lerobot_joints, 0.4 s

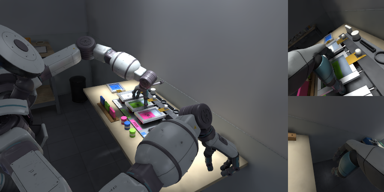R joints 142 79 -97 100 62 -84 64, 724 -615 1035, 0 0 -100, 72 -70 0, 26, tips 21 35 153, 34 81 154, 9 81 154. L joints 143 18 -118 84 92 -103 148, 811 106 932, 1 1 -100, -2 -100 -1, 119, tips 21 11 152, 29 -129 153, 5 -128 155. Torso joints 336. Base. Camera 189 -933 1616, 47 75 -46, 86 -51 4
{"right_j1.pos": 142.0, "right_j2.pos": 79.2, "right_j3.pos": -97.1, "right_j4.pos": 100.3, "right_j5.pos": 62.1, "right_j6.pos": -84.0, "right_j7.pos": 64.3, "right_grip.pos": 22, "right_thumb_x.pos": 20.6, "right_thumb_y.pos": 34.7, "right_thumb_z.pos": 153.2, "right_index_x.pos": 33.7, "right_index_y.pos": 81.0, "right_index_z.pos": 154.1, "right_middle_x.pos": 8.8, "right_middle_y.pos": 81.1, "right_middle_z.pos": 154.1, "left_j1.pos": 143.2, "left_j2.pos": 18.0, "left_j3.pos": -118.2, "left_j4.pos": 84.2, "left_j5.pos": 91.7, "left_j6.pos": -103.1, "left_j7.pos": 148.2, "left_grip.pos": 100, "left_thumb_x.pos": 20.8, "left_thumb_y.pos": 11.3, "left_thumb_z.pos": 152.1, "left_index_x.pos": 29.2, "left_index_y.pos": -128.5, "left_index_z.pos": 153.4, "left_middle_x.pos": 5.2, "left_middle_y.pos": -128.4, "left_middle_z.pos": 154.5, "t1.pos": 335.6, "forward.pos": 0.0, "left.pos": 0.0, "turn_left.pos": 0.0}

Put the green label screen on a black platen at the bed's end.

{"right_j1.pos": 142.0, "right_j2.pos": 79.2, "right_j3.pos": -97.1, "right_j4.pos": 100.3, "right_j5.pos": 62.1, "right_j6.pos": -84.0, "right_j7.pos": 64.3, "right_grip.pos": 22, "right_thumb_x.pos": 20.8, "right_thumb_y.pos": 34.8, "right_thumb_z.pos": 153.2, "right_index_x.pos": 33.7, "right_index_y.pos": 80.9, "right_index_z.pos": 154.1, "right_middle_x.pos": 8.8, "right_middle_y.pos": 81.5, "right_middle_z.pos": 154.1, "left_j1.pos": 143.9, "left_j2.pos": 18.2, "left_j3.pos": -117.7, "left_j4.pos": 84.3, "left_j5.pos": 92.0, "left_j6.pos": -103.7, "left_j7.pos": 147.8, "left_grip.pos": 100, "left_thumb_x.pos": 22.0, "left_thumb_y.pos": 14.4, "left_thumb_z.pos": 151.1, "left_index_x.pos": 29.2, "left_index_y.pos": -131.1, "left_index_z.pos": 153.0, "left_middle_x.pos": 5.2, "left_middle_y.pos": -130.4, "left_middle_z.pos": 154.5, "t1.pos": 335.6, "forward.pos": 0.0, "left.pos": 0.1, "turn_left.pos": 0.0}
